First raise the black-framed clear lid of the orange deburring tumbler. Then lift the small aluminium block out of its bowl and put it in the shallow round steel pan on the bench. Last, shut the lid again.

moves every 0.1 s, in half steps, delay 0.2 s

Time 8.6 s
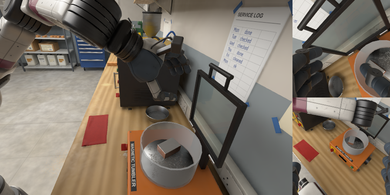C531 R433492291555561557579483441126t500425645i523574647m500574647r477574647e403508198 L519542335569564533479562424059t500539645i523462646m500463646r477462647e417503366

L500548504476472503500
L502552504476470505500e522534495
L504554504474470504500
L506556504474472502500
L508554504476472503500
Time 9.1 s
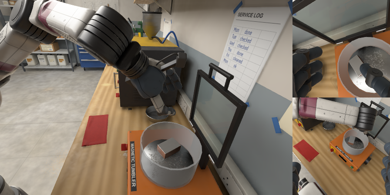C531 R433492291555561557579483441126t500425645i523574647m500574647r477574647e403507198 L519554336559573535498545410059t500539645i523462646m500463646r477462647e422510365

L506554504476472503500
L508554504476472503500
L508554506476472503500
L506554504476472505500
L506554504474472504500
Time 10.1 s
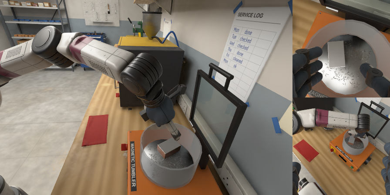C531 R433492292555561557579483441126t500425645i523574647m500574647r477574647e403508198 L522583338539589523545504411059t500539645i523462646m500463646r477462647e430528365

L504522502488486501500
L502512500
L500504500
hold
hold
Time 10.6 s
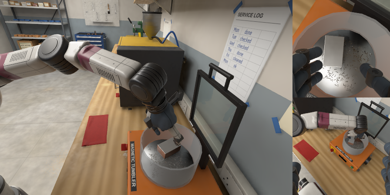C531 R433492292555561557579483441126t500425645i523574647m500574647r477574647e403508198 L522589338536591519554496416059t500539645i523462646m500463646r477462647e432532366

hold
L500518508500500502500
L499536516502500506500
L499558522502500508500
L499572522502500506500
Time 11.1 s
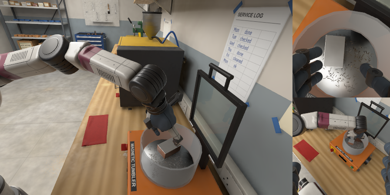C531 R433492291555561557579483441126t500425645i523574647m500574647r477574647e403508198 L522592340534592520554498416059t500539645i523462646m500463646r477462647e432533366

L499572516
L501562510t500496500i500504500m500504500r500504500
L502554508t500488500i500512500m500512500r500510500
L504538506i500512500r500505500
L502522504t500494500i500505500m500505500r500505500
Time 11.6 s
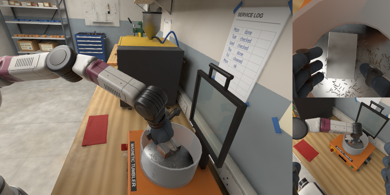C531 R433492291555561557579483441126t500425645i523574647m500574647r477574647e403508198 L522609343531593521554501416053t500536645i523466647m500466646r477467647e434541367

Lt500499500i500500499m500499500r500501500
Lt500487497i500506499m500506499r500507499
Lt500475492i500512497m500513497r500514497
Lt500466487i500517496m500518496r500518495
Lr500518495
Li500517495m500517495r500518495
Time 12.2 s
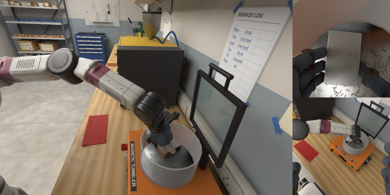C531 R433492291555561557579483441126t500425645i523574647m500574647r477574647e403508198 L522611344532593521554500416044t500532645i523471646m500471646r477470647e434542368

L502492498e502504502
L502476496
L500450492
L499422486498500494500
L499402480498500492500
L499392478499500490500
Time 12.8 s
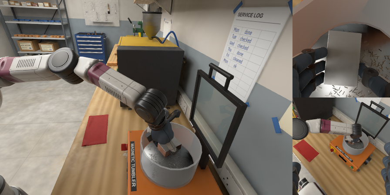C531 R433492292555562557579483441126t500425645i523574647m500574647r477574647e403508198 L523605343532593520554500416044t500532645i523471646m500471646r477470647e433538368

L498398492497502490500e487446511
L499408524498504492500e486446537
L498432564500506496500e486454563
L498464592500508500500
L497492608500510504500
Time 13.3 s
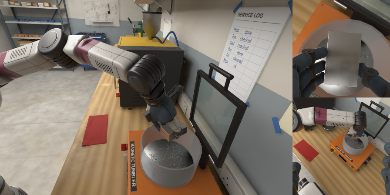C531 R433492291555561557579483441126t500425645i523574647m500574647r477574647e403507198 L522579343540590518552494415044t500532645i523471646m500471646r477470647e430524374

L499498612502510504500
L497498612502510504500
L495496610502510504500e485500577
L497498612502510504500e485510575
L497502612502510506500
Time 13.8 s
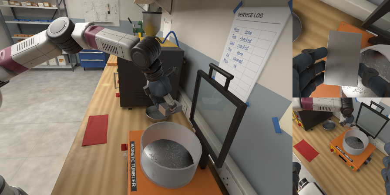C531 R433492291555561557579483441126t500425645i523574647m500574647r477574647e403508198 L522577374538591515543496410044t500532645i523471646m500471646r477470647e426521396

L497506610502510504500
L497516606502508504500
L496534602502508502500
L498552594502506502500e491536550
L497568582502506502500
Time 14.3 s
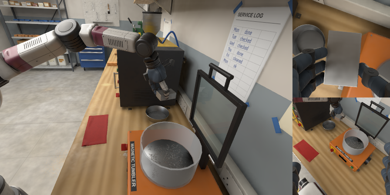C531 R433492291555561557579483441126t500425645i523574647m500574647r477574647e403508198 L521581402536592512535499406044t500532645i523471646m500471646r477470647e422525411

L498582568
L498590558502504500500
L499594552
L499592550e501554522
L497586546500502498500
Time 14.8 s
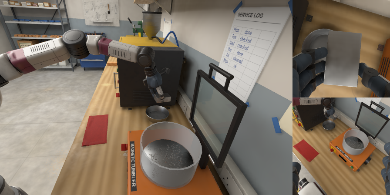C531 R433492291555561557579483441126t500425645i523574647m500574647r477574647e403508198 L521601419535593512532500405044t500532645i523471646m500471646r477470647e422537419

L498570538
L498550526
L499528516500500500500
hold
L500500502
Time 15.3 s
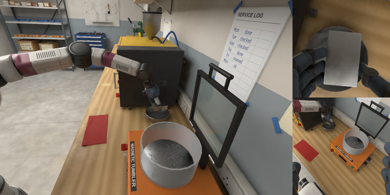C531 R433492292555561557579483441126t500425645i523574647m500574647r477574647e403507197 L520620429536593511530500405044t500532645i523471646m500471646r477470647e422548422

hold
L500498498
hold
hold
hold
L500496498
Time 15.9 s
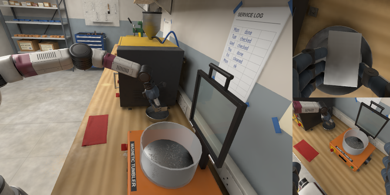C531 R433492292555561557579483441126t500425645i523574647m500574647r477574647e403507197 L520621430536593511530500405044t500532645i523471646m500471646r477470647e422548422

hold
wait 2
L498518500
L498538500
L498558500
L500562500
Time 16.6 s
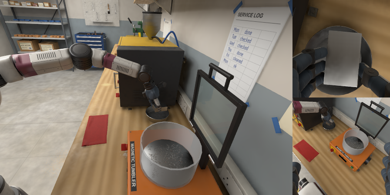C531 R433492291555561557579483441126t500425645i523574647m500574647r477574647e403507197 L520623429536593511530500405044t500532645i523471646m500471646r477470647e423550421

L500554498
L500536500t500475492i500513497m500513497r500514497
L500520500t500491498i500504499m500505499r500505499
Lt500501500i500499500m500499500r500499500
Lt500502500i500498500m500498500r500498500
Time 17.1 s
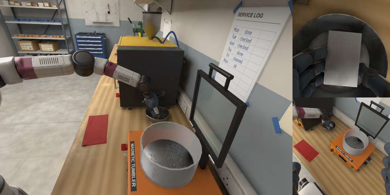C531 R433492292555561557579483441126t500425645i523574647m500574647r477574647e403507197 L520636429536593512531500405045t500533645i523471646m500470646r477470647e424557419

L500504500t500503500i500497500m500497500r500497500
Lt500504500i500496500m500496500r500496500
Lt500505500i500494500m500494500r500493500
Lt500503500m500496500r500493500
L500500500i500497500r500493500
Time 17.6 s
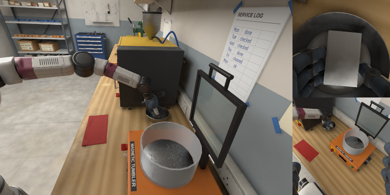C531 R433492291555561557579483441126t500425645i523574647m500574647r477574647e403507197 L520636429536593512530500405054t500537645i523466646m500466646r477467646e424557419

L500482502r500494500
L500460500500502500500t500497500i500503500m500503500r500501500e491478513
L496430498502504500500t500488500i500512500m500512500r500511500e487460521
L492406494506508498500
L487396483512514495500t500490500i500510500m500506500r500512500
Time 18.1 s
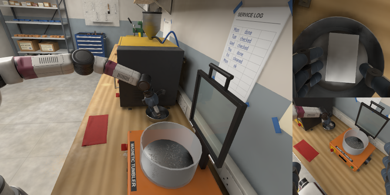C531 R433492292555561557579483441126t500425645i523574647m500574647r477574647e403508198 L520629429536593512529501404052t500536645i523466646m500467647r477464646e423552422

L478402475520522495500t500495500m500504500r500505500
L474408470524528495500t500497500r500505500e465424522
L474410470526530494500t500495499i500502500m500504500r500501500e465430518
L476412468526528494500t500499500i500501500m500501500r500502500e463436514
L476412466524528493500i500500501
